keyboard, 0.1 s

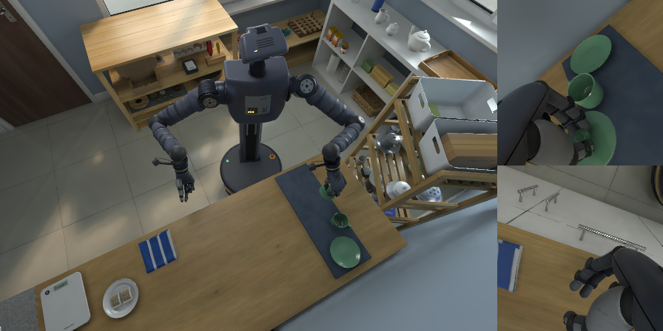R -295 1051 359, 11 33 -94, -4 94 33, 24, tips 15 27 124, 24 66 125, 6 66 126, -10 40 66, -22 39 59. L 390 1054 406, 0 100 0, -45 0 89, 10, tips 16 -35 124, 21 -60 125, 3 -61 126, -12 -54 122, -28 -56 109. Base. Camera 1201, 1 89 45, 100 -1 0

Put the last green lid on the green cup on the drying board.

L> d12 r7 s18 q3 x10
